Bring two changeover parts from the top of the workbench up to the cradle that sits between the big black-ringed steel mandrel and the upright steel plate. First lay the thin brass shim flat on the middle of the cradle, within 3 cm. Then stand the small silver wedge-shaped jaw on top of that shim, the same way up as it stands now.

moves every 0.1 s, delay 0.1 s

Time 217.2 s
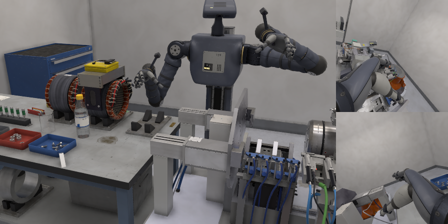C521 R479598603548533419428463442096t515488623i521606624m504606625r487607622l472604602e480653708 L597550546448535422419508558096t515512623i521394624m504394625r487393622l472396602e669577608

hold
Lm500502500
Li498500500m500519499r500511501l500502501
Li496500500m500544485r500542494l502524507
Li495500500m502555462r502563467l506554496
Lm502541456r503551448l507561468
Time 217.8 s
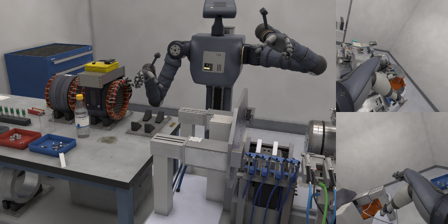C521 R479598603548533419428463442096t515488623i521606624m504606625r487607622l472604602e480653708 L597550546448535422419508558086t515512623i518395624m504428617r487423620l473411608e669577608

Li498500500m502518469l505539455
Ll501511465
Lm500501494l500499484
Lt500499500i500501500m500500496r500499495l500499494
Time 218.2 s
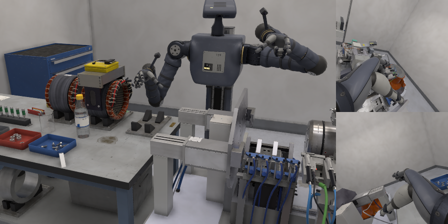C521 R479598603548533419428463442096t515488623i521606624m504606625r487607622l472604602e480653708 L597550546448535422419508558072t515512623i516395624m506457578r490461571l478462564e669577608

L498500501500501498500t500491501i500509501
L496501504500503496500t500487501i500511501
L493502507499506494500t500486499i500515495m500500499
L491503508499508492500t500488493i500514489
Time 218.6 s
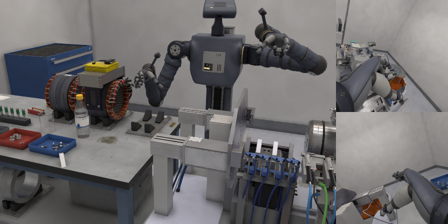C521 R479598603548533419428463442096t515488623i521606624m504606625r487607622l472604602e480653708 L596551547447537424421511560056t515502624i516405625m506457575r490460566l478461560e669577608

L488504510499510489500t500487486i500514483
L485504512498512487500t501489485i501511488
L484505513497513487500t501488489i501510494
L484505514497513487500t500495496i500499500
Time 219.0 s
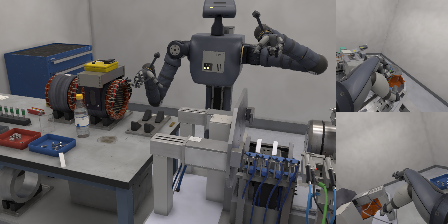C521 R479598603548533419428463442096t515488623i521606624m504606625r487607622l472604602e480653709 L590553552442544431435525571030t516485610i516424608m506457574r490460566l478461560e671577609

L483506514497514488500t500494497i500503498m500500499r500500498l501499498
L483506514497515488500t500497499i500503499m500499500r500500499l500500499
L483507514497515488500t501497499m500500501
L482506515497515489500t500498500m500500501r500500501l500500501
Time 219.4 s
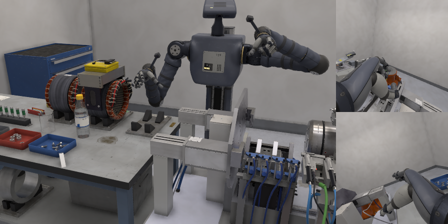C521 R479598603548533419428463442096t515488623i521606624m504606625r487607622l472604602e480653709 L582556558438553442457539581022t516479606i517428607m506456574r490460565l479461559e673577611

L481507515497515490500t500497499i500505499m500500499r500500499l501500500e505498503
L481508515496516490500t500499500i500501500m500500499r500500501e505498504
L480509516496516490500t500498499i500503499r500500499e503500502
L480509517496516490500t501501501i500498501m500500501r500500501
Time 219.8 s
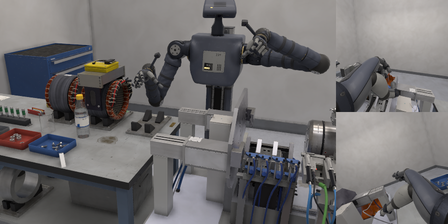C521 R479598603548533419428463442096t515488623i521606624m504606625r487607622l472604602e480653709 L574559565435560453484549586018t516476606i517431607m506456574r490460566l479461559e675577612

L478510517496516490500
L477511518496516490500t500501501l500500501
L476512519496516491500
L476513519495516491500
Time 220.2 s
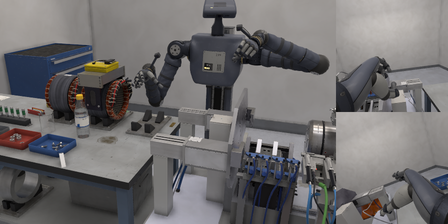C521 R479598603548533419428463442096t515488623i521606624m504606625r487607622l472604602e480653709 L564564573435568465512554583019t517477607i517430608m506456574r490460566l479461560e674578611

L475514520495516490500
Re500501500 L473515522496516490500e488498490
L472516523496516491500e486498489
L471518524496515491500e482499486
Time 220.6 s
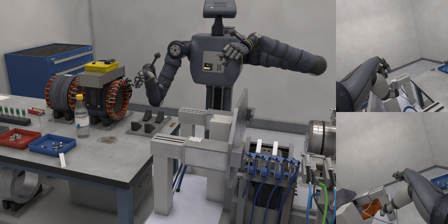C521 R479598603548533419428463442096t515488623i521606624m504606625r487607622l472604602e480653709 L553571583438575475539556573019t517477607i517429608m506456574r490460566l479461560e669578608

L471520526496515490500
L470521528496516490500
L470523530495517491500
L470526532495517492500
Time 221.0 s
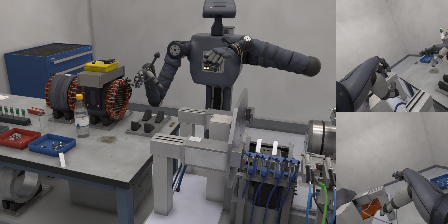C521 R479598603548533419428463442096t515488623i521606624m504606625r487607622l472604602e480653708 L541580595445582484562553558019t517477607i517429608m506456575r490460566l479461560e660578601

L472527533496517493500
L473529535495517494500
L475531535494517494500
L477534535494517495500e474511492
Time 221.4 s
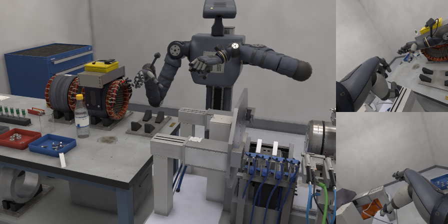C521 R479598603548533419428463442096t515488623i521606624m504606625r487607622l472604602e480653708 L529593610451587491580549535019t517477607i517429608m506456575r490460566l479461560e648581596

L479536534494517496500e476511494
L482537532493517495500e476513495
L483538530492516495500e474514496
L484540527492516495500
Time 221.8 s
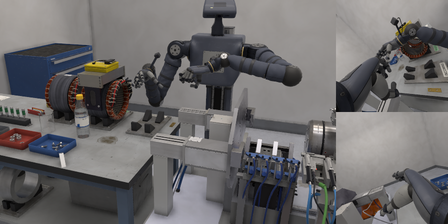C521 R479598603548533419428463442096t515488623i521606624m504606625r487607622l472604602e480653709 L520608624456589494589545508019t517477607i517429608m506456575r490460566l479461560e636586593

L485541526493516494500
L486541524493516494500
L488542522493516494500
L489542519493514494500
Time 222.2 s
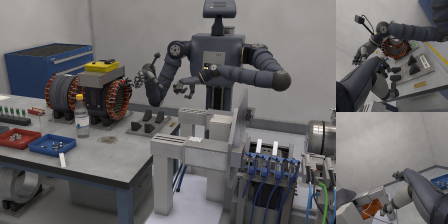C521 R479598603548533419428463442096t515488623i521606624m504606625r487607622l472604602e480653709 L514627635462592493591536482019t517477607i517429608m506456575r490460566l479461560e625592592

L491538514495511495500
L494532510496508497500
L497525506498505498500e491507502
L499518504499503499500e495504501
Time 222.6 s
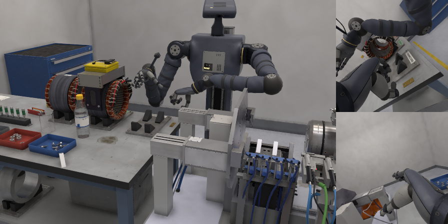C521 R479598603548533419428463442096t515488623i521606624m504606625r487607622l472604602e480653709 L510642641467594492589528465019t517477607i517429608m506456575r490460566l479461560e616596593

L499510501
hold
L500501500
hold
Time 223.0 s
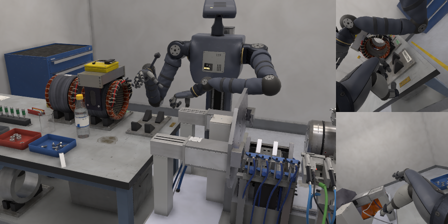C521 R479598603548533419428463442096t515488623i521606624m504606625r487607622l472604602e480653708 L510646641467594492589528464019t517477607i517429608m506456575r490460566l479461560e614598593

hold
L498504499501500497500
L493510498502500494500
L488518498503500490500
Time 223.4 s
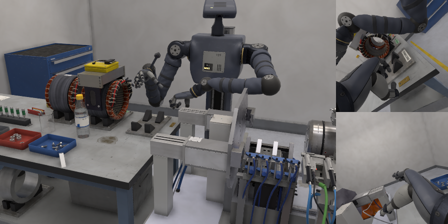C521 R479598603548533419428463442096t515488623i521606624m504606625r487607622l472604602e480653708 L510648641470595493590525464019t517477607i517429608m506456575r490460566l479461560e613597593

L486524497504500487500
L487526496504500487500
L489525497504499488500
L493522498503499490500
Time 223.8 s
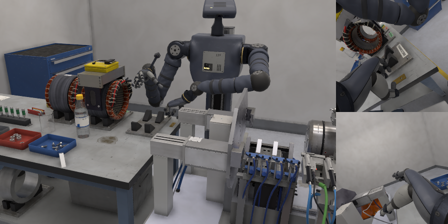C521 R479598603548533419428463442096t515488623i521606624m504606625r487607622l472604602e480653708 L505658640488599498593511465019t517477607i517429608m506456575r490460566l479461560e602593594

L496517499502500493500
L498511499
L500505500501500499500
L500502501
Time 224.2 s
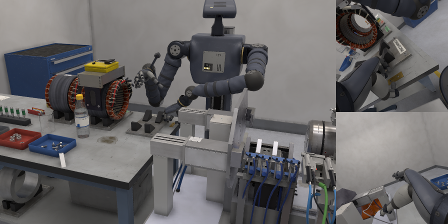C521 R479598603548533419428463442096t515488623i521606624m504606625r487607622l472604602e480653708 L503665640496600501594504466019t517477607i517430608m506456575r490460566l479461560e595592595

hold
hold
L500501501
L500503502499501499500
L501505503i499499500
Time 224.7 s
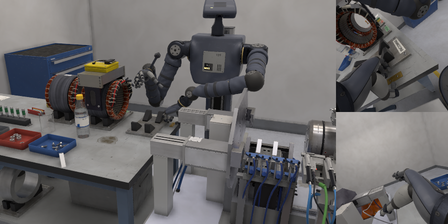C521 R479598603548533419428463442096t515488623i521606624m504606625r487607622l472604602e480653708 L504665640497600502594504466019t517477607i517430608m506456575r490460566l479461560e595593595

L500505502
L499500500
L500499500i499498501
hold
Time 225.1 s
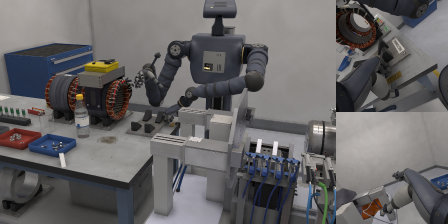C521 R479598603548533419428463442096t515488623i521606624m504606625r487607622l472604602e480653709 L504666640497600501594503465018t517477607i517430607m506456575r490460566l479461560e595593595

hold
L499500501500500500500i499498500
hold
L500501501
L500503502
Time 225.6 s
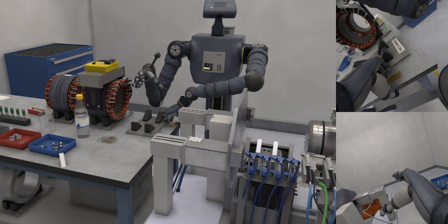C521 R479598603548533419428463442096t515488623i521606624m504606625r487607622l472604602e480653708 L504666640497600501594504465019t517477607i517430607m506456575r490460566l479461560e595593595

L500505502
L500500500
L500499501
hold
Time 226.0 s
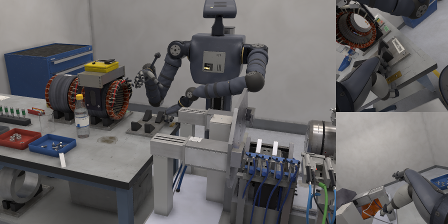C521 R479598603548533419428463442096t515488623i521606624m504606625r487607622l472604602e480653708 L504666640496600501594504465019t517477607i517429607m506456575r490460566l479461560e596594595

Li500499501
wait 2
Lt501496500i501504500
L500501502t501495500i501505500
Li501505500
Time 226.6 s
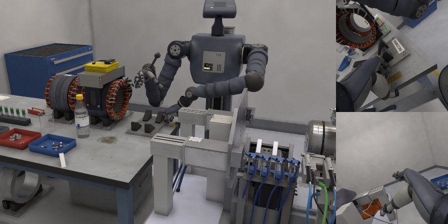C521 R479598603548533419428463442096t515488623i521606624m504606625r487607622l472604602e480653709 L504665640497600501594504465016t517475607i517431608m506456575r490460566l479461560e595593595

Li500505500
Li500505500
Lt500499500i501505500
Lt500497500i501506500
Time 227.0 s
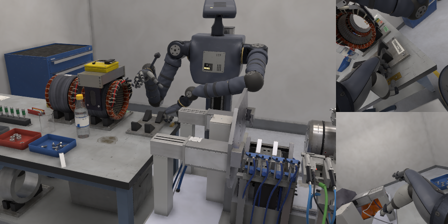C521 R479598603548533419428463442096t515488623i521606624m504606625r487607622l472604602e480653709 L504665641496600501594504465011t518472607i517436608m506456574r490460566l479461560e595594595

Lt500497500i501505500
Lt500496500i500505500
Li500506500
Lt500497500i500506500
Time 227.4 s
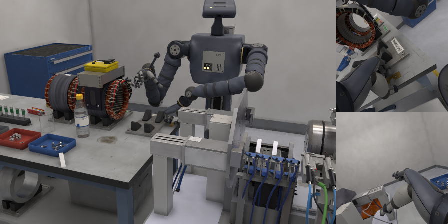C521 R479598603548533419428463442096t515488623i521606624m504606625r487607622l472604602e480653709 L504666641497600501594503465004t518468607i518442608m506456574r490460566l479461560e595594596

Lt500497499i501506499
Lt500497499
Lt500497499
L500501500t500497500
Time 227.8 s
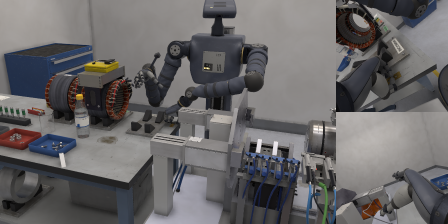C521 R479598603548533419428463442096t515488623i521606624m504606625r487607622l472604602e480653708 L504666641497600501594503465000t518464606i519448608m506456574r490460566l479461560e595594596

Lt500497500
Lt500496500
L500500500t500496500
Lt500496500
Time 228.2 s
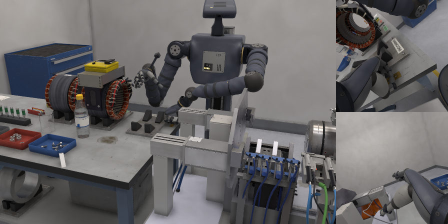C521 R479598603548533419428463442096t515488623i521606624m504606625r487607622l472604602e480653708 L504666640497600501594503465000t518461606i519448608m506456574r490460566l479461560e595594596

Lt500500499
Lt500505501i499497500
Lt500510499i499488500
Lt500515500i498483500
Lt499512501i498486500
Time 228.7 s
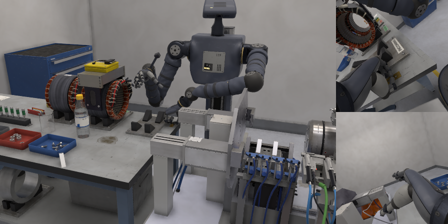C521 R479598603548533419428463442096t515488623i521606624m504606625r487607622l472604602e480653708 L504666640497600501594503465000t517464607i519444608m506456575r490460566l479461560e595594596

Lt499508502i498489501
Lt500503500i498490501
Li498491501
L499502500i499494501
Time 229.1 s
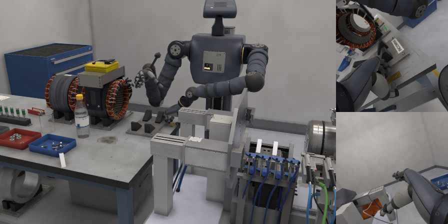C521 R480598603548533419428463442096t515488623i521606624m504606625r487607622l472604602e480653708 L504666640496600501594504465018t517476608i517431607m506456575r490460566l479461560e595594595

L498504499i499494501
L495507498
L495509498
L496511498i499495502
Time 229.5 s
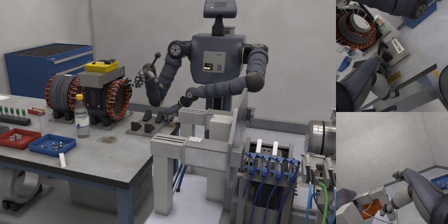C521 R480598603548533419428463442096t515488623i521606624m504606625r487607622l472604602e480653709 L504666640495600502593505465019t517477607i517430606m506456575r490460566l479461560e596594596

hold
hold
Li498494504
Li498493504
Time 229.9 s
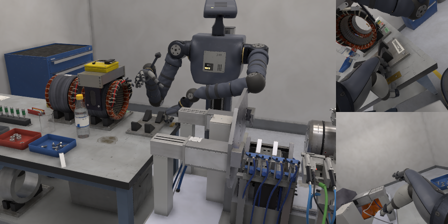C521 R480598603548534419428463442096t515488623i521606624m504606625r487607622l472604602e480653709 L504666640493600502593508464018t517477607i517431606m506456575r490460566l479461560e596595596

R497501499
L497508498i498492504
L497506498
L497505498i498492505
L497504498
Li498491504
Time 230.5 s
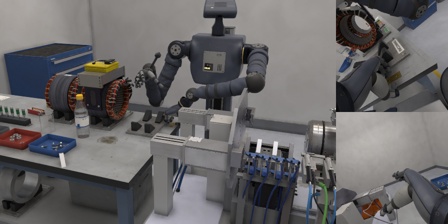C521 R480598603548533419428463442096t515488623i521606624m504606625r487607622l472604602e480653708 L504666640494600502593506464018t517477607i517431607m506456575r490460566l479461560e596595595

L497505498
hold
hold
R498499500 L497503498
R498492500e500491500 L497496498i497490503e496491501
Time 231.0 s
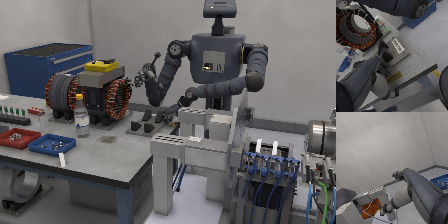C521 R480598603548533419428463442096t515488623i521606624m504606625r487607622l472604602e480653708 L504666640495600502593505465018t517477607i517431608m506456575r490460566l479461560e596594595

R498484499e500482500 L497487499e496483501
R499477500e499477499 L497478501e496477501
R500475501e498477497 L500475501i500503498e498475500
R501475501e499478497 L501475500i501507497e500476499
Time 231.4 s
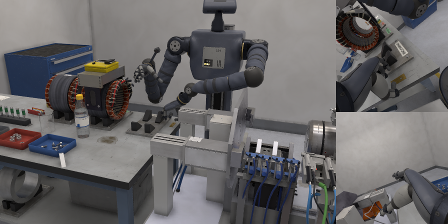C521 R479590603548533419428463442096t515488623i521606624m504606625r487607622l472604602e479647708 L503659640497600501594504465023t517477607i515421611m506456575r490460566l479461560e595588596

R500481500e501480501 L501481500500500500500i501507497e500480500
R500489499e503484506 L500489500e499486501
Re503492505
Li500501500
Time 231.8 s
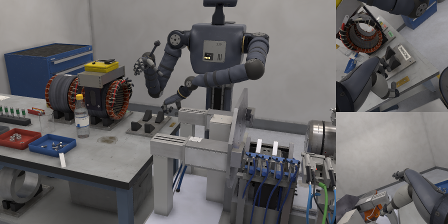C521 R479583603548534419428463442096t515488623i521606624m504606625r487607622l472604602e479638708 L503652640497600501594504465020t517477607i517428608m506456575r490460566l479461560e595579596

hold
L500499499
hold
L501502500500500502500t498507500i499493499
